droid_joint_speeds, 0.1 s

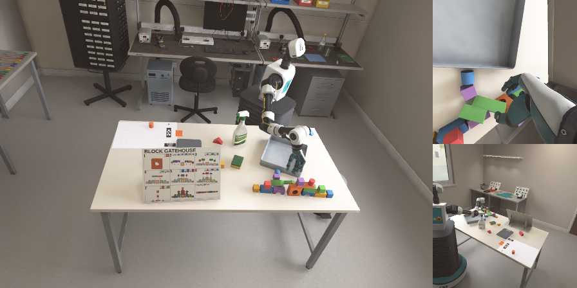R joints 51 47 75 38 -100 -88, 525 -614 109, 12 -66 -74, 42 71 -56, 50, tips 15 14 124, 24 80 125, 6 80 125, -10 40 66, -21 39 60. Torso joints 226. Base. Camera 871 -1894 1256, -45 63 -63, 76 64 10

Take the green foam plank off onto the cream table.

[0.06, 0.03, -0.15, 0.18, -0.05, -0.46, 0.47, 0.000, 0.000, 0.000, 0.000, 0.000, 0.000, 0.000, 0.000, 0.000, 0.000, 0.000, 0.000, 0.000, 0.000, 0.000, 0.000, 0.000, 0.000, 0.00]
